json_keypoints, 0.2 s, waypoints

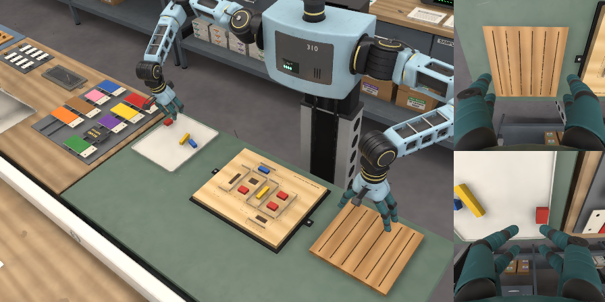R 264 -468 65, -26 4 -96, -14 -99 0, 31, tips 19 -24 131, 19 23 131, -19 23 131, -19 -23 131. L 414 355 152, 0 -1 -100, -8 -100 1, 112, tips 18 66 131, 19 -66 131, -19 -66 131, -19 66 131. Base. Camera 1202 594 1124, -55 -48 -68, -58 81 -10
{"right": {"points": [294.9, -473.1, 181.2, 267.1, -443.4, 65.5, 260.0, -493.6, 65.4], "thumb": [18.5, -23.7, 130.7], "index": [18.6, 23.2, 131.2], "middle": [-18.6, 23.2, 131.2], "ring": [-18.6, -23.3, 130.9]}, "left": {"points": [414.2, 355.7, 272.1, 408.5, 289.4, 152.4, 419.1, 420.7, 151.7], "thumb": [18.2, 65.8, 131.2], "index": [18.6, -66.1, 130.9], "middle": [-18.6, -66.1, 131.2], "ring": [-18.6, 66.2, 130.9]}, "base": [0.0, 0.0, 0.000]}

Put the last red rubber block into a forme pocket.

{"right": {"points": [292.8, -496.8, 172.8, 264.8, -468.1, 56.9, 257.7, -518.3, 57.2], "thumb": [18.5, -23.9, 130.7], "index": [18.6, 23.5, 131.2], "middle": [-18.6, 23.6, 131.2], "ring": [-18.6, -23.7, 130.9]}, "left": {"points": [414.3, 356.0, 272.0, 408.6, 289.8, 152.4, 419.2, 421.1, 151.6], "index": [18.6, -66.4, 130.7], "middle": [-18.6, -65.2, 131.5], "ring": [-18.6, 65.4, 131.3]}, "base": [0.6, -0.7, 0.000]}
